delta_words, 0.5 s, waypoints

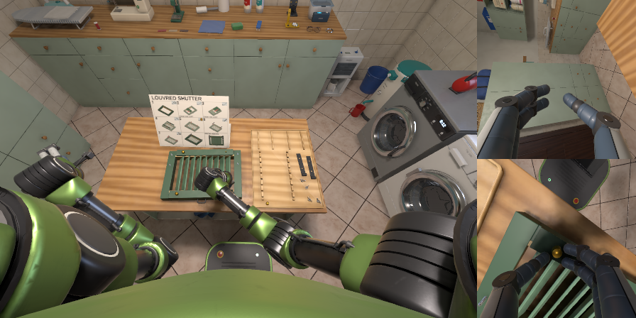R -69 864 309, -2 100 -4, -78 -4 -62, 19, tips 0 -19 146, 12 19 146, -12 15 146. L -582 509 303, -71 26 66, 16 96 -21, 20, tips 0 19 146, 12 -18 147, -12 -18 147. Base. Camera 931, 0 87 49, 100 0 0

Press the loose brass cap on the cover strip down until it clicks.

R left 6 up 17 near 8 tipaway 1 tipright 1 open 1t500500500i500500500m500503501 L right 0 tipaway 0 close 1t500500500i500500500m500500500 B500500500
